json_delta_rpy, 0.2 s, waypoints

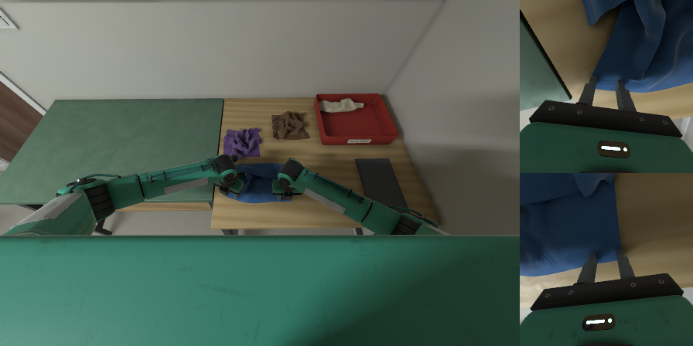R 463 -106 14, 0 -1 -100, 0 -100 1, 36. L 481 121 14, -1 1 -100, -42 -91 0, 35. Base. Head 0 60. Camera 120 0 816, 50 0 -87, 0 -100 0

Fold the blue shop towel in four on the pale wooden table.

{"right": {"position": {"x": -0.3, "y": 0.1, "z": -2.5}, "rotation": {"roll": -0.1, "pitch": 0.1, "yaw": 0.0}, "grip": 0.27}, "left": {"position": {"x": -0.2, "y": 0.0, "z": -3.3}, "rotation": {"roll": 0.1, "pitch": 0.1, "yaw": 0.0}, "grip": 0.27}, "base": {"forward": -0.1, "left": 0.0, "turn_left": 0.0}, "head": {"pan": 0.1, "tilt": 0.0}}
